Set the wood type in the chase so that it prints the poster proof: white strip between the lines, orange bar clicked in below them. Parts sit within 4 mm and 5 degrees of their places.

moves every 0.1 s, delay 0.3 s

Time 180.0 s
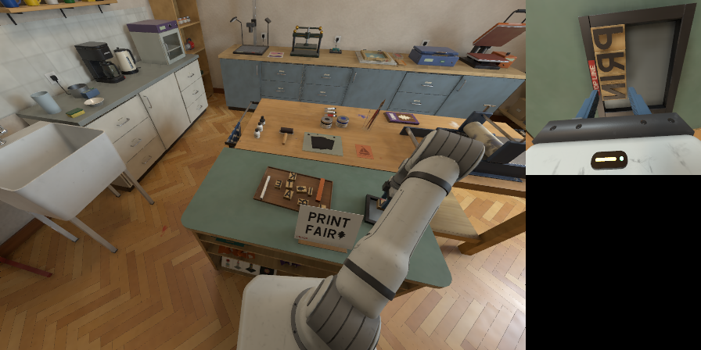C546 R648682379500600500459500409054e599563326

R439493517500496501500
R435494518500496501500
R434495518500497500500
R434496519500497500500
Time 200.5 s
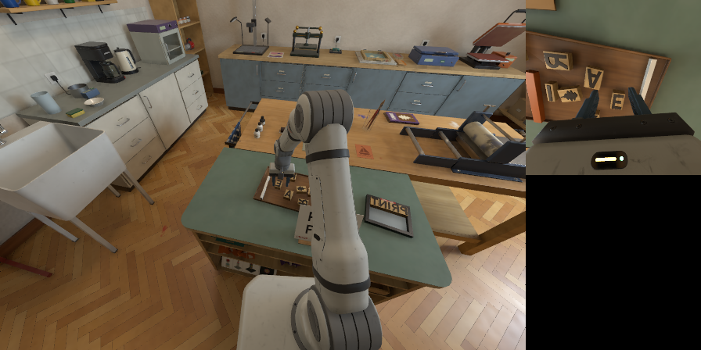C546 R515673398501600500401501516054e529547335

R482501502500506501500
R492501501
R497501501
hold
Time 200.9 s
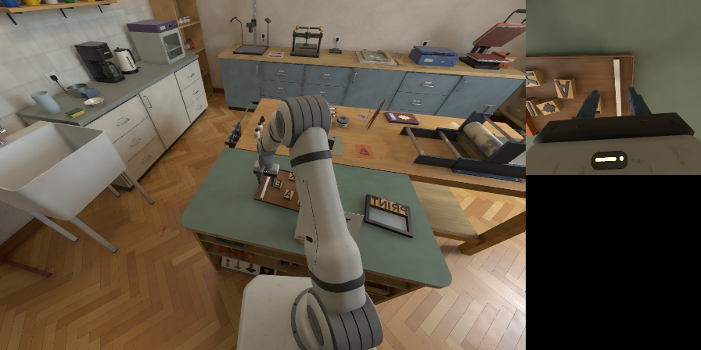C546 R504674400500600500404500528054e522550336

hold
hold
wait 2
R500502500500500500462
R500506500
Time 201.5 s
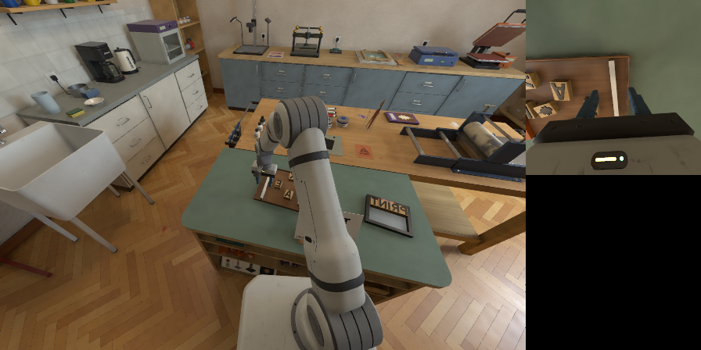C546 R504674400500600500404500527054e522550336

R500509501
R500510501
R500511500
R500512499
R500513499
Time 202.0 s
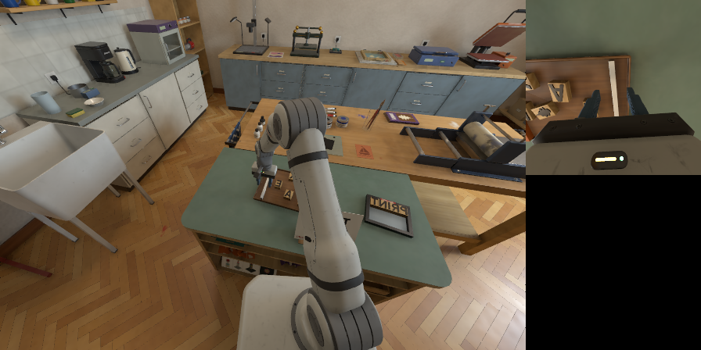C546 R504677400500600500404500527035e521552338

R500513500
R500513500
R500512500
R500509500
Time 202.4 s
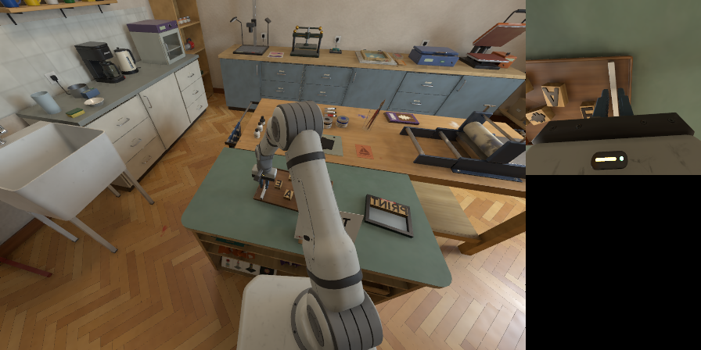C546 R504682400500600500404500527016e521555340

R500505500
R500502500
hold
hold
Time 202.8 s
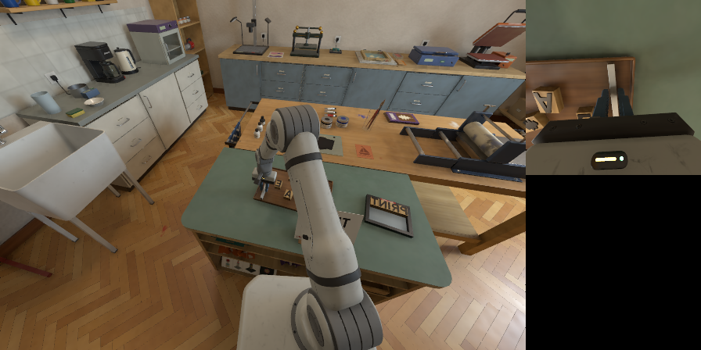C546 R504687400500600500404500527016e520558342

hold
R500500500500500500490
hold
hold
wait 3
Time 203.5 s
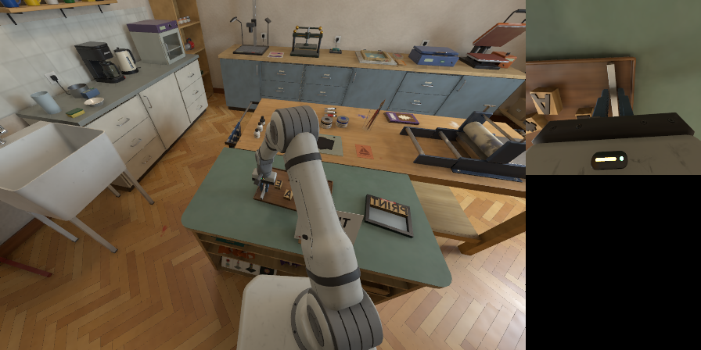C546 R504687400500600500404500527012e520558342

R500496500
R500491499
R500485499
R500481500
R505480499500502500500
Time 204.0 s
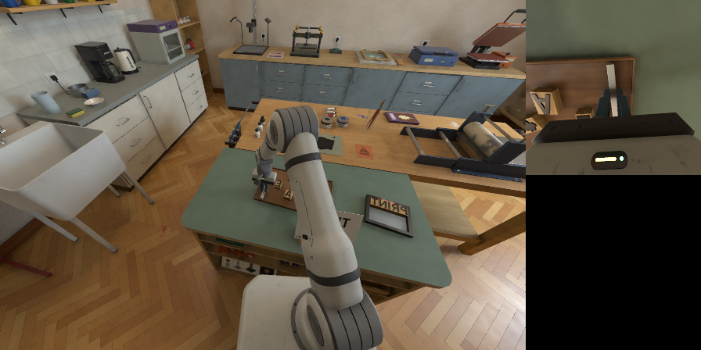C547 R504685400500600500404500527011e520557341

R514484497500505500500
R528489493500509500500
R541493490500514500500
R553495488500518500500
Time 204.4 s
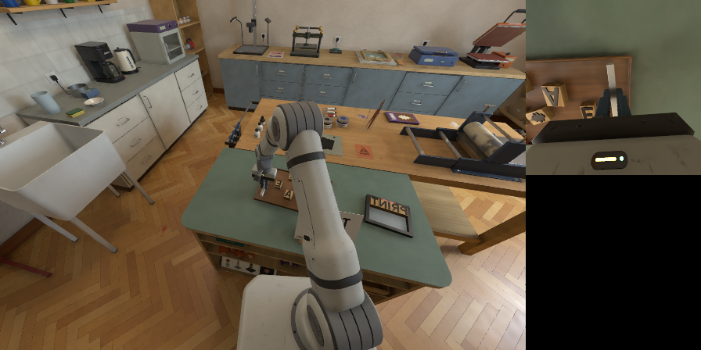C546 R507678400500600500405500531011e523552338

R561496486500521499500
R565497485500523499500
R566497484500523500500
R566498484500523500500
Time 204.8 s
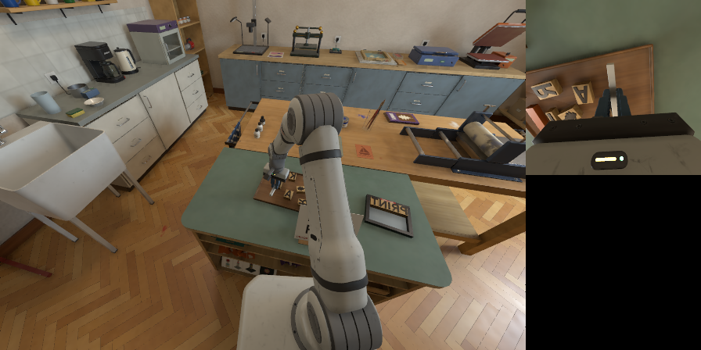C546 R527676395500600500415499553011e534546335

R566499484499523499500
R566499484499523499500
R566499485500523499500
R566500484500523500500
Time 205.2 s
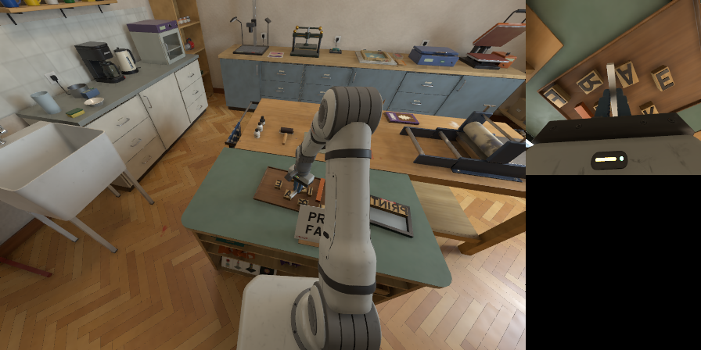C546 R551675389499600500434499575011e549543332

R566501484500523500500
R566502485500523499500
R566502485500523499500
R565502485500522499500
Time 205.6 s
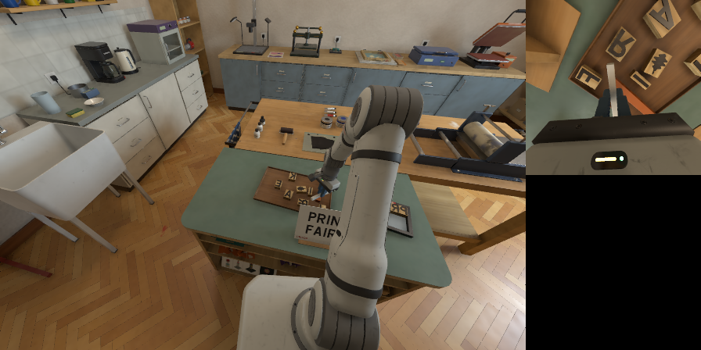C546 R582675382499600500467499594011e565543328

R566503484500522499500
R566504485500523499500
R566504485500523500500
R561505486500521500500
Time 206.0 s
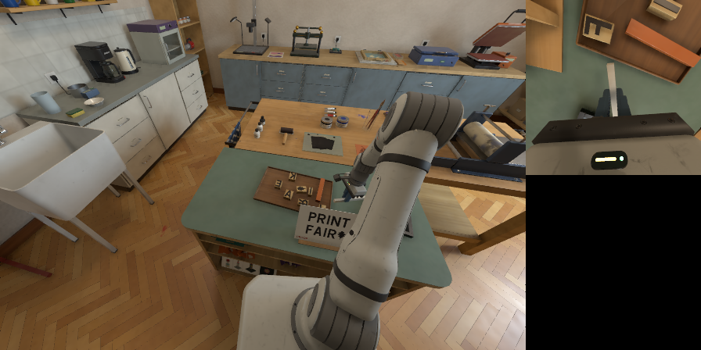C546 R606676376500600500495500600011e580546325

R554505488500518499500
R542505490499515499500
R529504493500510499500
R518502496500506499500
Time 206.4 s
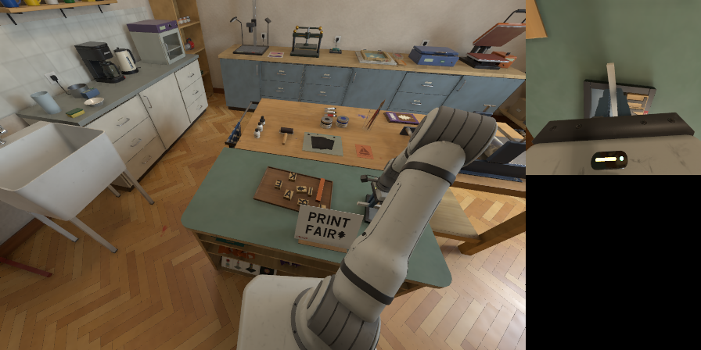C546 R635678370499600500530500595011e594552321

R509501498500503500500
hold
hold
R500500500
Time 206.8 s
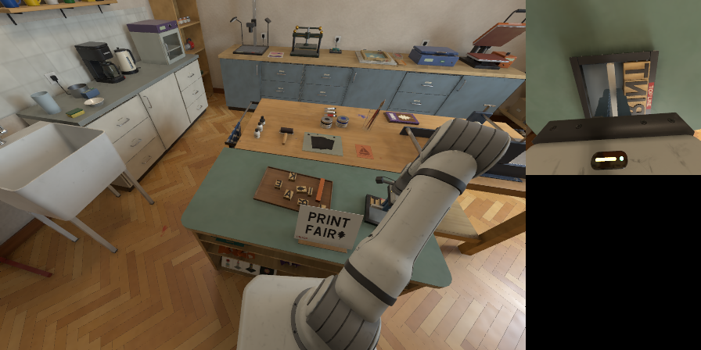C546 R645680367500600500540500592011e599556320

R500500500
hold
hold
hold
R499505500499500498500
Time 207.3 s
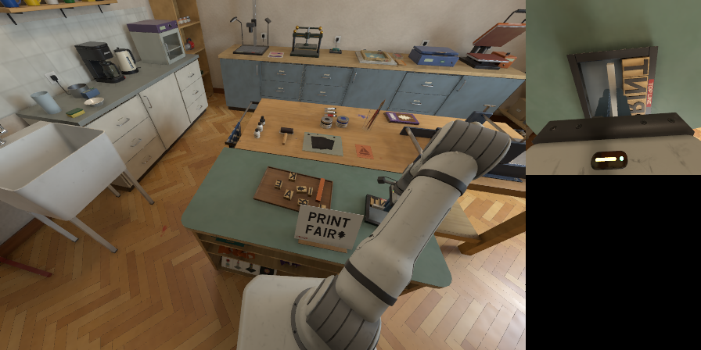C546 R645680367500600500540500592011e599556320

R499510500499500497500
R499511500499500497500
R500508499
R499505500
R497502501
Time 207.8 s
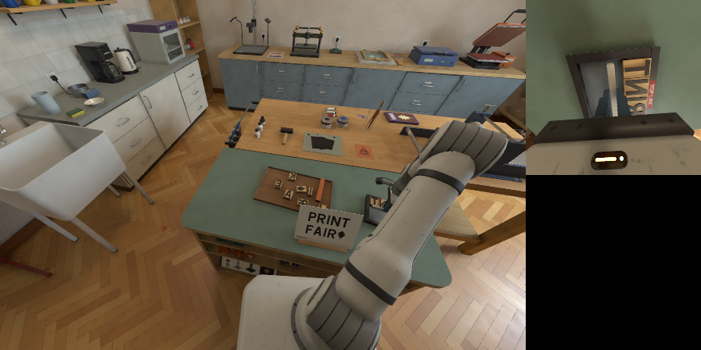C547 R644683367503600499540500592011e599557322

R497502501
R499503500501500502500
R500506500501500503500
R500507500501500503500
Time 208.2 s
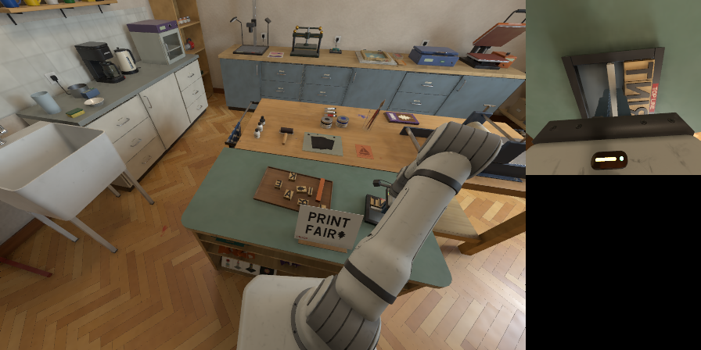C546 R644684367503600499540500592011e599558322

R500506500
R500504500
R500502500
hold
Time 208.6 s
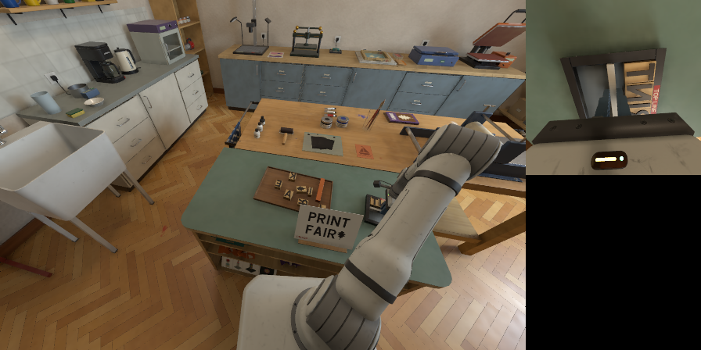C546 R644687367500600500540500592011e600560322

hold
R500500499500500500515
R500500500500500500506
hold
hold
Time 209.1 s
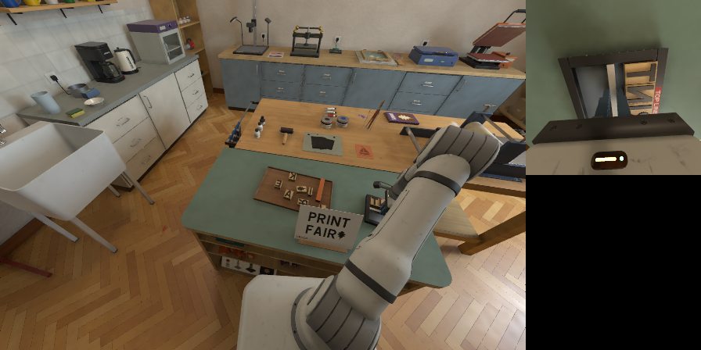C546 R644688367500600500540500592011e601560323

R500498500
R500491500
R498483500
R491480500
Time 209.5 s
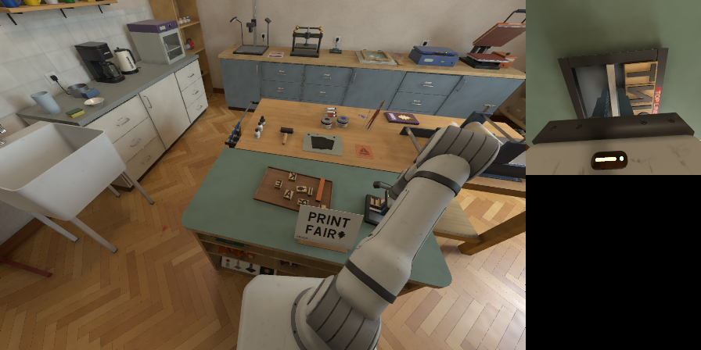C546 R644687368500600500540500592017e601560323

R482481500500499500500
R467483501500498500500
R454485501500497500500
R444486502500496500500
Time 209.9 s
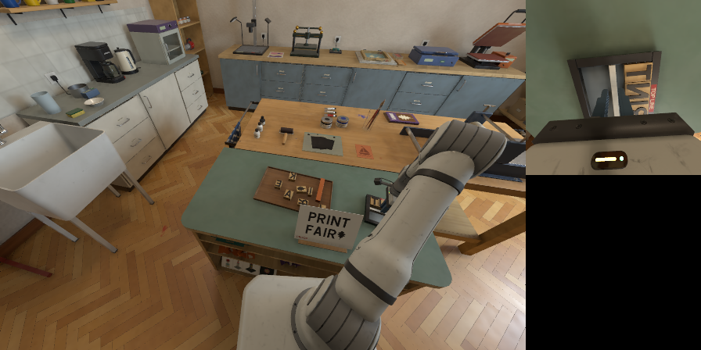C546 R639679368500600500540500592017e597554321

R438488502500495501500
R435490502500495501500
R434492501500495500500
R434493501500495500500
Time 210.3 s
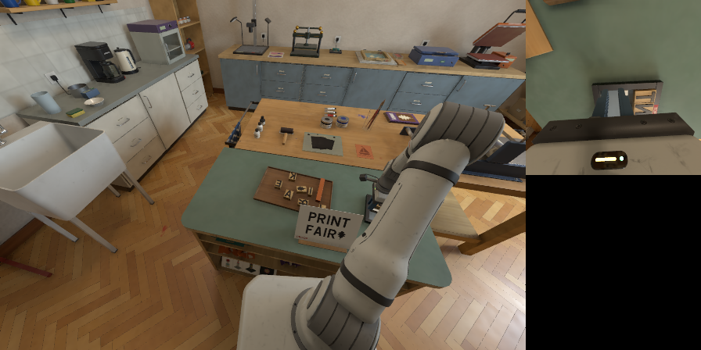C546 R615674368500600500534500594017e584544320

R436495502500496501500
R443498502500496501500
R451500502500497501500
R464501501500498500500
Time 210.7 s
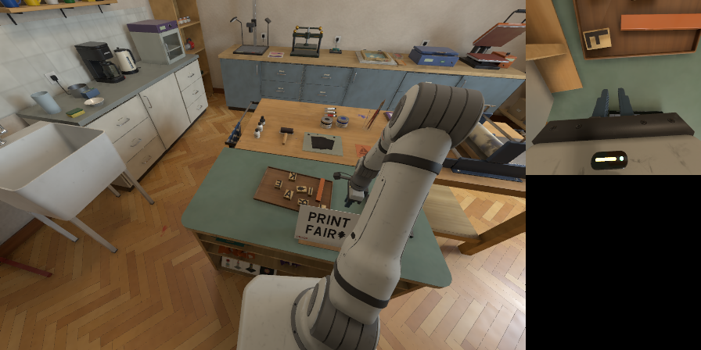C546 R588672369500600500528499596017e569537320

R476502500500498500500
R487502500
R494502500
hold
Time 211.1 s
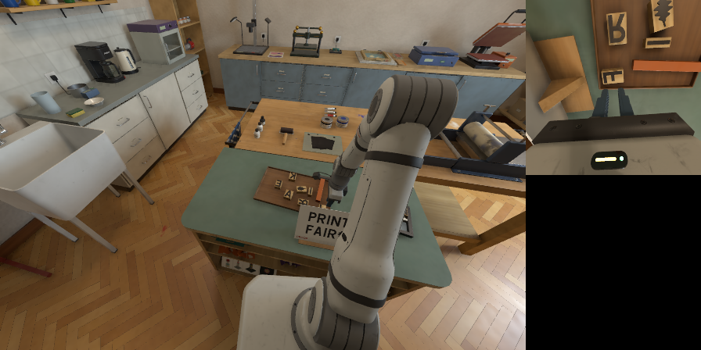C546 R575672369501600500525499597017e560535321

hold
hold
hold
hold
R500503502500500500537
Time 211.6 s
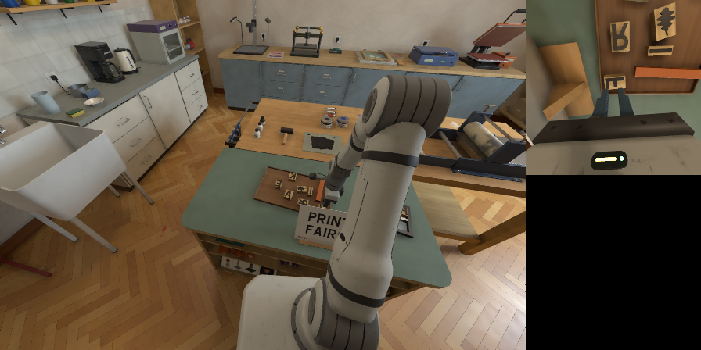C546 R573673369500600500524500597017e559536321

R500506503
R500509502
R500510501
R500511500
R500512500500501500500
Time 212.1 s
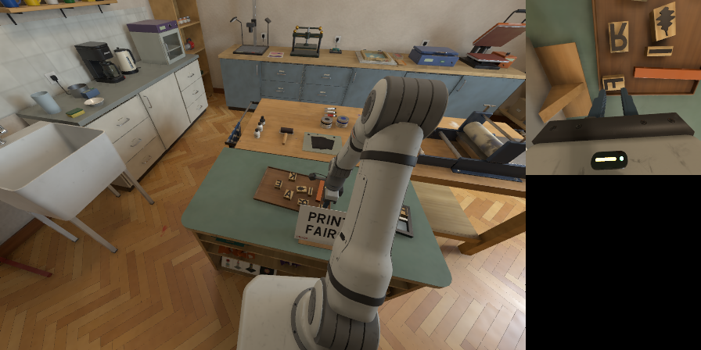C546 R573676370500600500524500597040e560537323

R500513500
R500513500
R500513500
R500512500
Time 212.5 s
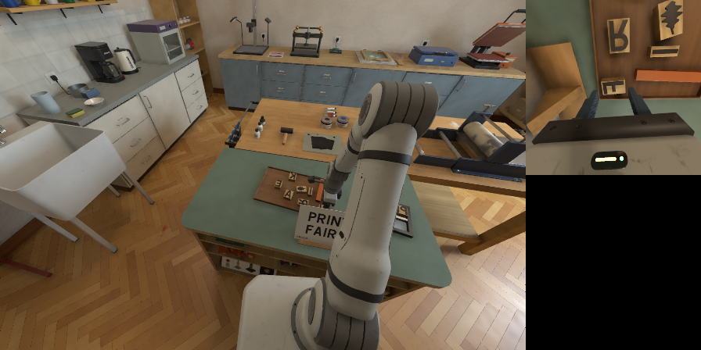C546 R573681370500600500525500597054e561540327

R500509500
R500505500
R500502500
hold
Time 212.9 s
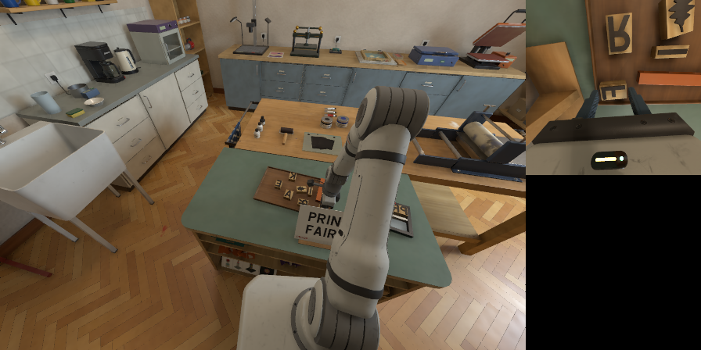C546 R573685370500600500525500597054e562543330

hold
hold
R500500500500500500487
hold
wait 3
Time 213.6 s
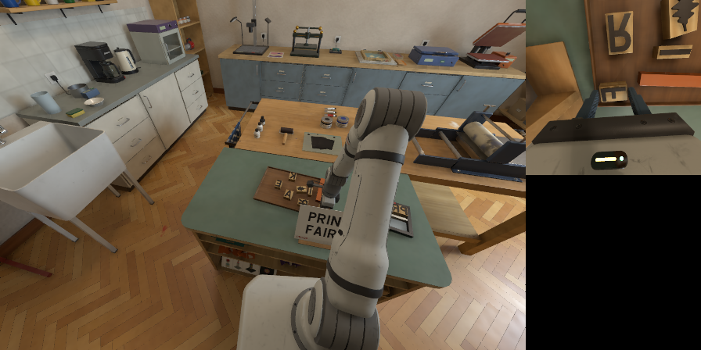C546 R573686370500600500525500597054e562544330

hold
R500497500
R500492500
R500485500
R500480500
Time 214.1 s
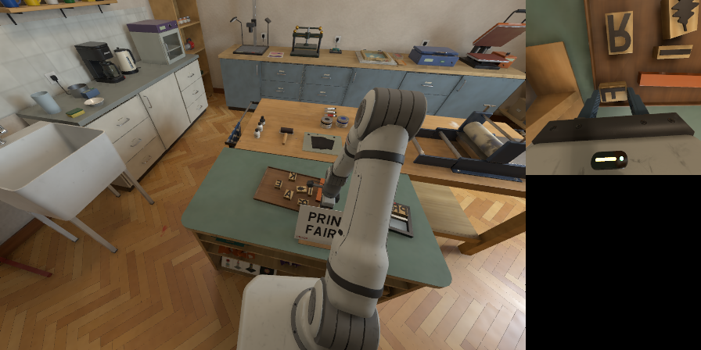C546 R573686370500600500525500597049e562544330

R503480499500496500500
R509484497500490500500
R519489495499482500500
R529493493499473500500
